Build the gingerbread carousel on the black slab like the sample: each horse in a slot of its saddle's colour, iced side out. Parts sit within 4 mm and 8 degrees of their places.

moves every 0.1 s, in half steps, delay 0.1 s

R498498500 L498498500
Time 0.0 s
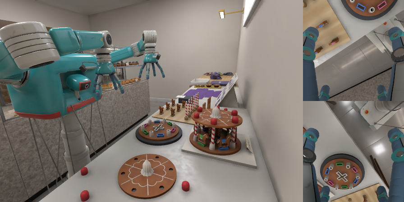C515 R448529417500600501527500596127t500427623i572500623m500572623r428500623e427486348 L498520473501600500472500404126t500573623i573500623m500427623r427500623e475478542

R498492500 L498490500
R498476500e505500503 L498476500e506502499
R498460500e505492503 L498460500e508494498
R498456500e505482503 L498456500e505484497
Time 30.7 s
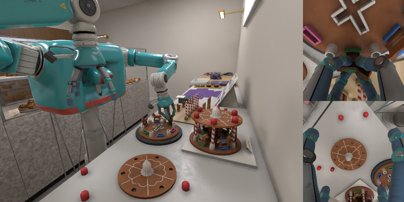C515 R458520355500600500545500589127t500427623i572500623m500572623r428500623e408480304 L520573439523596514404519521011t500513622i512500624m500488623r488500623e529504499

L503500504489498517500
L507498507482498524500
L512498510481500526500
L512496510482500522500m501509496
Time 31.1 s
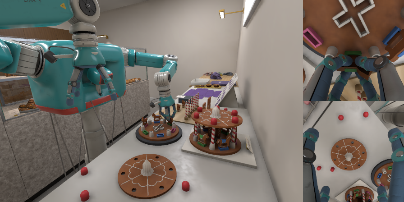C515 R458520354500600500545500589127t500427623i572500623m500572623r428500623e408480304 L520573439512599507402510519011t500513622i512500624m500488623r488500623e529504505

L507496507489500515500m501509496
L503498504m501509496
Lm501509496
L500498500500500500500m501509496
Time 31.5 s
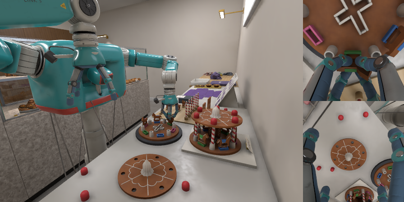C515 R458520355500600500545500589127t500427623i572500623m500572623r428500623e408480304 L522573440500600499402501519011t500513622i512500624m500488623r488500623e528505512

Lm501509496
Lm501509495
Lt500497499i492500497m501507497r506500498
L498502500t500499499i497500499m500502499r502500499
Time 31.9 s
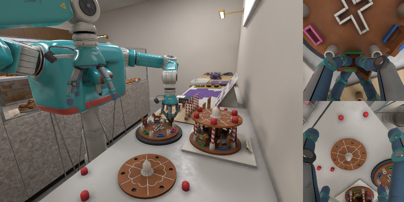C515 R458520355500600500545500589127t500427623i572500623m500572623r428500623e408480304 L522573440500600499402500519011t500513622i512500624m500488624r488500623e528505512

L498508500t500501500i501500500m500499500r499500500
L498506502t500502500i502500500m500498500r498500500
Lt500503500i503500500m500497500r497500500
Lt500505500i504500500m500496500r496500500
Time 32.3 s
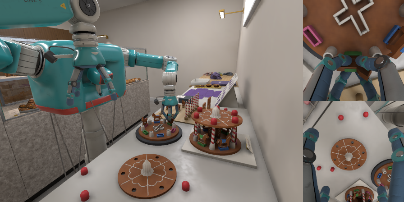C515 R458520355500600500545500589127t500427623i572500623m500572623r428500623e408480304 L522575440500600499402500519014t500514622i513500624m500486624r486500623e528506512

L498498500t500513500i515500499m500485499r487500500
Li515500499r486500500
L498496500i512500500r489500500
L498482500i506500500m500495500
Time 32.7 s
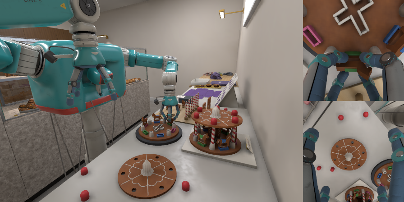C515 R458520355500600500545500589127t500427623i572500623m500572623r428500623e408480304 L522575440500600499402501519035t500525623i523500623m500476623r477500623e528506512

L500464500t500502501i502500500
L500446500
L502438508
L514446538500494500500
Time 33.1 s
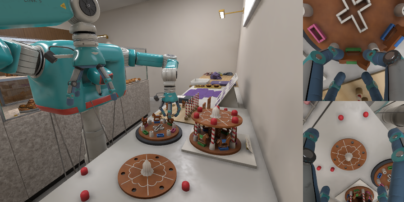C515 R458520355500600500545500589127t500427623i572500623m500572623r428500623e408480304 L522569440500600499402501519044t500529623i529500623m500472623r472500623e528502513

L529462572500484500500
L535480589500464502500
L535490589500446502500
L534494585502436502500
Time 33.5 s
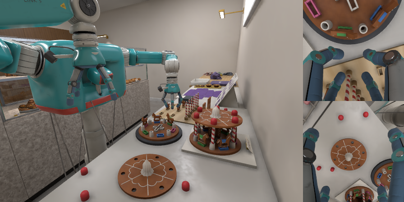C515 R458520355500600500545500589127t500427623i572500623m500572623r428500623e408480304 L527560453500600498400500506044t500529624i529500623m500471623r472500623e526496526

L533494581502432500500
L533496581500432500500
L533496581500434500500
L533496581502434500500
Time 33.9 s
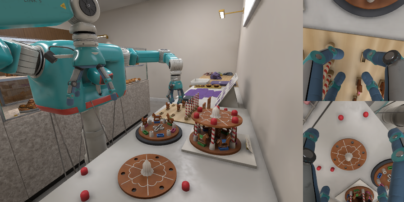C515 R458520355500600500545500589127t500427623i572500623m500572623r428500623e408480304 L535560471500600499409499458044t500529624i529500623m500471623r472500623e520492542

L533496579502434502500
L533496579500434502500
L533496581500434500500e467472537
L531496581502434500500
